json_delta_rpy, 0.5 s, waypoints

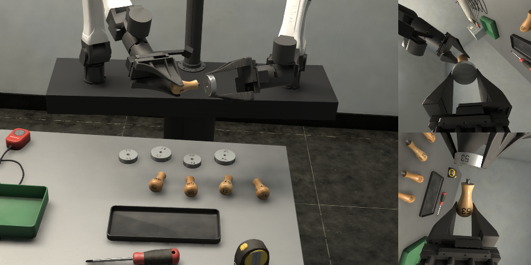R 453 -60 254, 87 40 -30, 25 19 95, 33. L 423 23 248, 34 -94 1, 51 17 -84, 52. Camera 1859 -113 1035, -84 7 -54, 4 100 5

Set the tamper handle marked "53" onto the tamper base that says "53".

{"right": {"position": {"x": 1.1, "y": 4.4, "z": -1.9}, "rotation": {"roll": 0.9, "pitch": 0.1, "yaw": -0.8}, "grip": 0.38}, "left": {"rotation": {"roll": 0.1, "pitch": 0.0, "yaw": 0.0}, "grip": 0.64}}
